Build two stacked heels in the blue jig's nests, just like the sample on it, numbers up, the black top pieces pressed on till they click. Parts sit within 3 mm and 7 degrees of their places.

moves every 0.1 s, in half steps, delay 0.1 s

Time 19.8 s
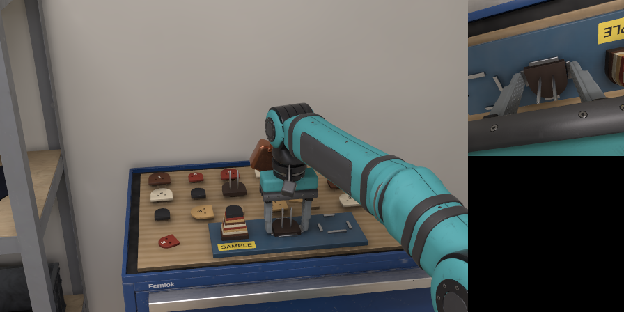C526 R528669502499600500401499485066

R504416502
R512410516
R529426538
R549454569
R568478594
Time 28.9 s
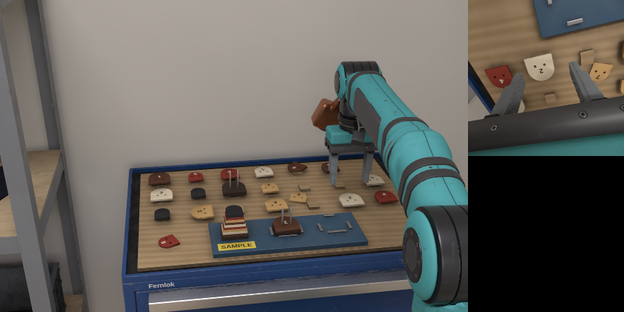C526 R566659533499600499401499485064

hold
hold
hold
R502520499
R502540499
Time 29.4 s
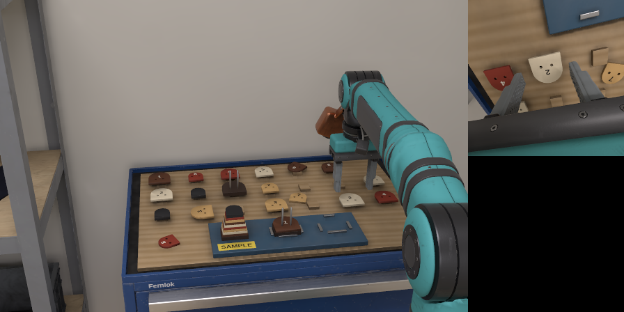C526 R568663534500600500401500485064

R502548499
R500540497
R500524497
R500512497501502502460
R500502497501502502460
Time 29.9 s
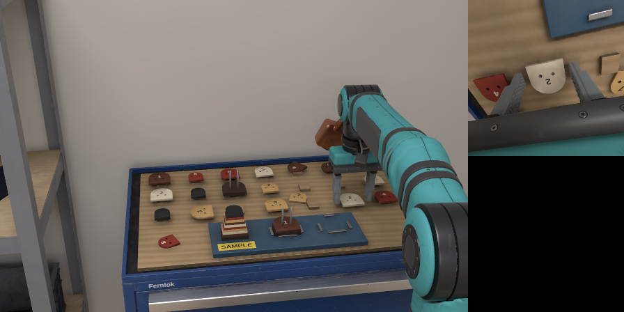C526 R568671534500600500401500485064

R500498497500500500460
R500498497500500500490
R499494498500500500490
R499480498502500499490
R495458494
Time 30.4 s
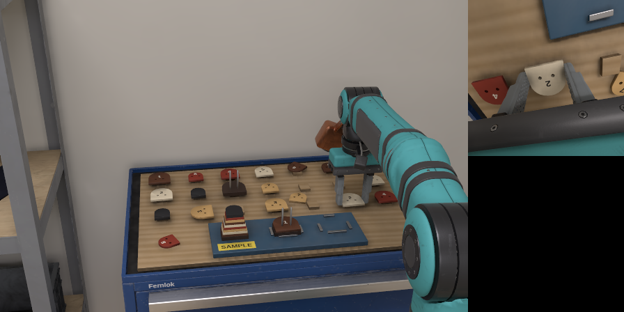C526 R568672534500600500401500486050

R477426480
R456402461
R425406439
R400428420
R386460408
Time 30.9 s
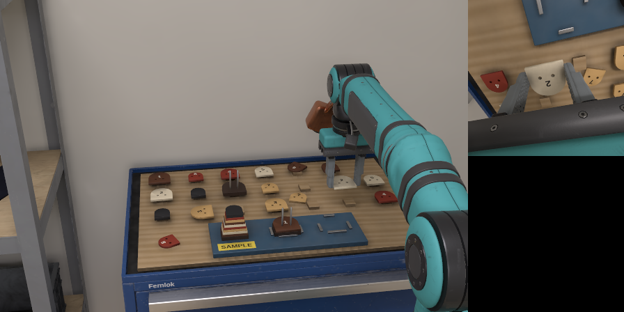C526 R559656527501600501401501486050

R383482403
R384494404
R390498410
R411498427
R435500446
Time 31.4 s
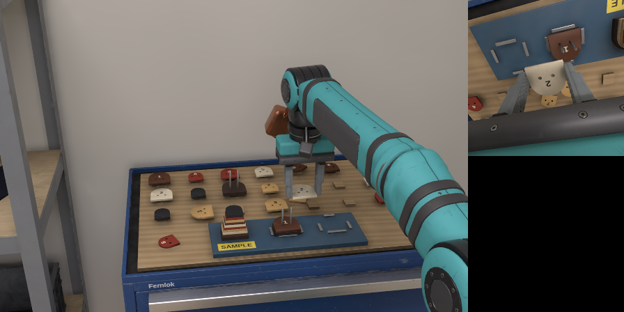C526 R535653508501600501401501486050

R464508469
R484516485
R495514494
hold
R500500497
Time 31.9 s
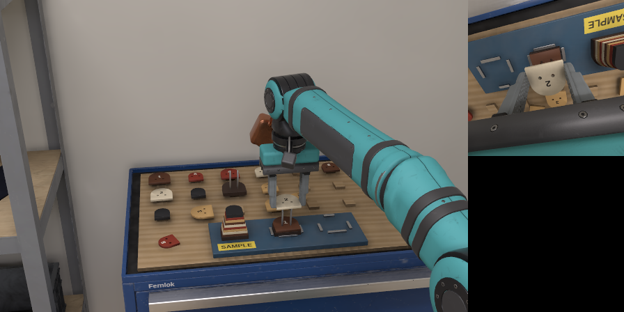C526 R528655503500600500401500486050

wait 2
R502502499498500501500
R502506499
R502508499
R502510499
R500518497
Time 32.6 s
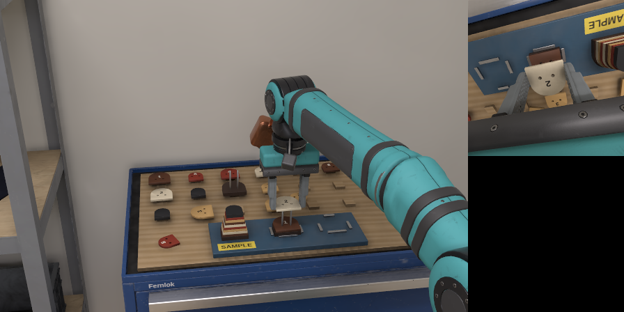C526 R528656503500600500401500486050

R500528497
R500542497
R500550497
R500544497
R500530497
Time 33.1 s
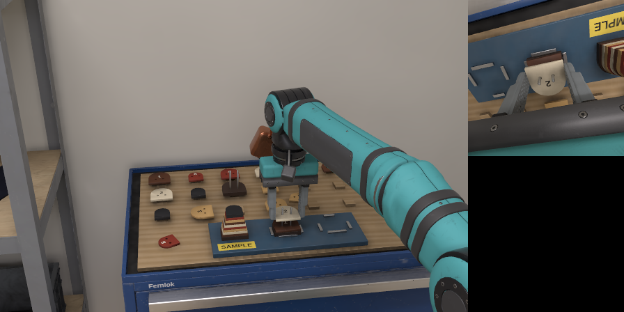C526 R528663503500600499401500486050

R502514499
hold
hold
hold
hold
R500498497500500500511
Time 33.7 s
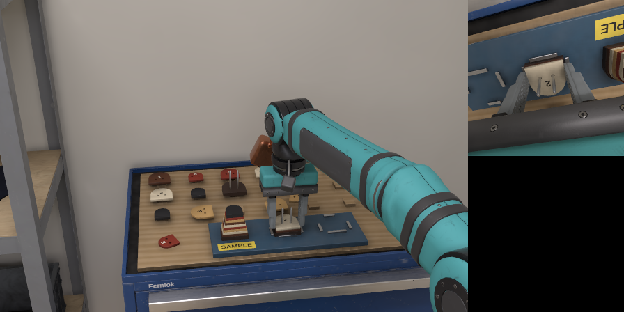C526 R528667503500600500401500486050

hold
hold
hold
R500494497
R500480497
R502460499
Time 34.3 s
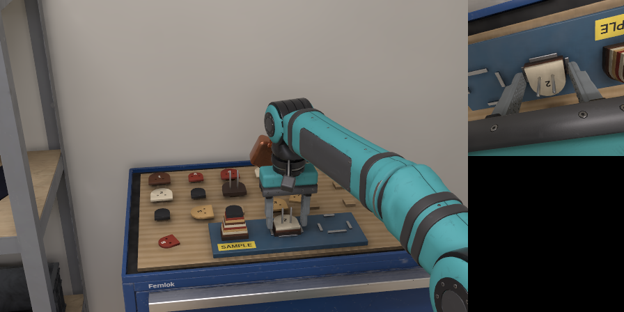C526 R528667503500600499401500486061

R502434506
R499420518
R494434552
R487464587
R484512612
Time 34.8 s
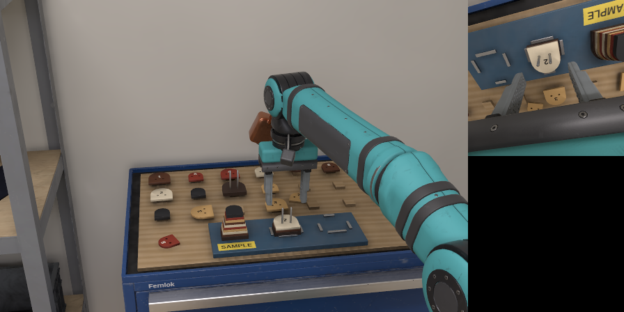C526 R528654508500600500401499486061

R483546618
R487554592
R491544559
R498524527503500500500
hold
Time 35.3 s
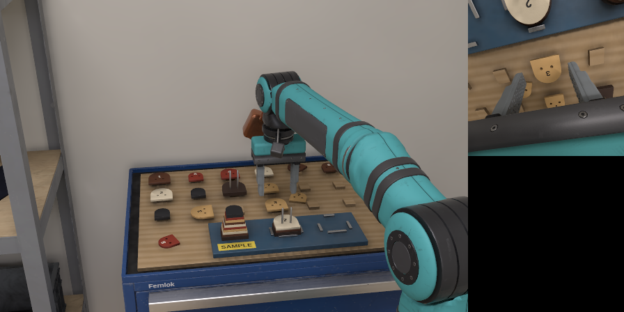C526 R524662528500600499401500486061

hold
hold
R502520499
R502540499
R502550499
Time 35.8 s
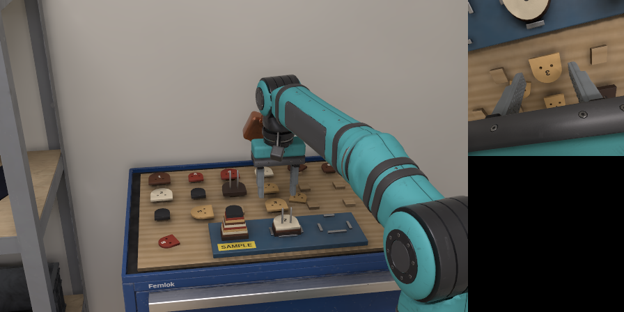C526 R525665529500600500401500486061

R502540499
R500524497
hold
hold
hold
